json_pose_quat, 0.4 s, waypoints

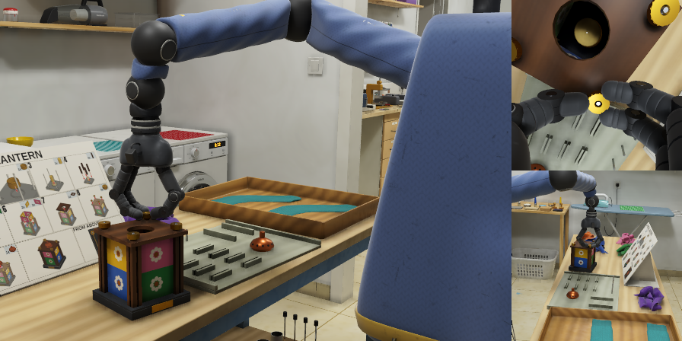R 693 76 157, 0 0 -100, 94 34 0, 11, tips 0 -19 158, 15 14 160, -15 14 160. Camera -242 975 506, 58 -79 -19, -80 -59 2
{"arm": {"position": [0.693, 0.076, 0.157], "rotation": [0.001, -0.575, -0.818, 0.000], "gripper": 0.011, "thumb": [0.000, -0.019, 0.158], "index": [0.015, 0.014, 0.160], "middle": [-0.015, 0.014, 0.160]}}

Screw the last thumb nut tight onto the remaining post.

{"arm": {"position": [0.693, 0.076, 0.158], "rotation": [-0.001, -0.557, -0.831, 0.004], "gripper": 0.017, "thumb": [0.000, -0.023, 0.158], "index": [0.015, 0.018, 0.161], "middle": [-0.015, 0.018, 0.160]}}
